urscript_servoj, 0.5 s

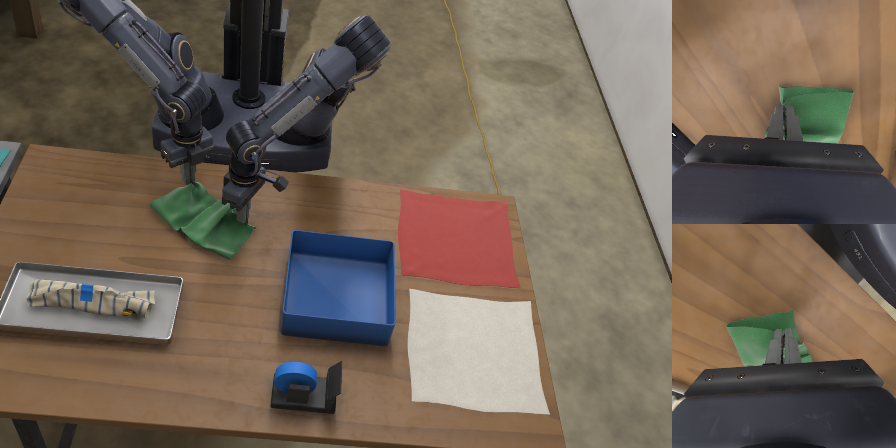R joints 9 29 40 128 -48 52 27, 320 -103 57, 0 0 -100, -65 76 0, 3. L joints -9 42 23 107 -43 52 -54, 407 36 38, 0 0 -100, 91 -42 0, 2. Torso joints 415. Base. Camera 1541 139 1248, -68 7 -73, -3 99 12
servoj([0.1640, 0.5083, 0.7023, 2.2310, -0.8406, 0.9061, 0.4635]) # right
rq_move(249) # right
servoj([-0.1632, 0.7388, 0.3992, 1.8720, -0.7554, 0.9090, -0.9427]) # left
rq_move(249) # left
set_torso([0.415])
set_base([0.000, 0.000, 0.0000])

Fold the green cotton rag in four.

rq_move(254) # right
servoj([-0.1636, 0.7181, 0.4164, 1.8509, -0.7291, 0.9487, -0.9638]) # left
rq_move(255) # left
set_base([0.000, 0.000, -0.0002])
